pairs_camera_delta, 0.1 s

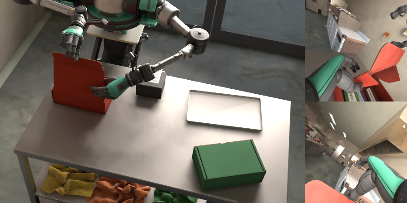R -309 -175 1696, -12 99 -8, -4 -9 -100, 77, tips 15 -2 122, 24 89 125, 6 89 125, -9 40 66, -21 40 60. L -237 -64 1842, -84 -1 54, 41 -66 63, 38, tips 12 -14 125, 24 -67 126, 6 -66 126, -10 -40 66, -22 -39 60. Base. Camera 1474, 5 -68 -73

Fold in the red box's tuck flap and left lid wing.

R: position x=-1 y=+6 z=+3 rotation rx=-0.4 ry=-0.1 rz=+0.1 grip=+6 thumb thumb_x=-1 thumb_y=-5 thumb_z=-2 index index_x=+0 index_y=+0 index_z=+0 middle middle_x=+0 middle_y=+0 middle_z=+0 little little_x=+0 little_y=+0 little_z=+0 | L: position x=-7 y=+4 z=-4 rotation rx=+0.1 ry=-0.7 rz=-0.7 grip=-18 thumb thumb_x=+2 thumb_y=-2 thumb_z=+0 index index_x=+0 index_y=+6 index_z=+0 middle middle_x=+0 middle_y=+6 middle_z=+0 ring ring_x=+0 ring_y=+0 ring_z=-1 little little_x=+0 little_y=+0 little_z=+0 | base forward=+0 left=+0 turn_left=+0.0
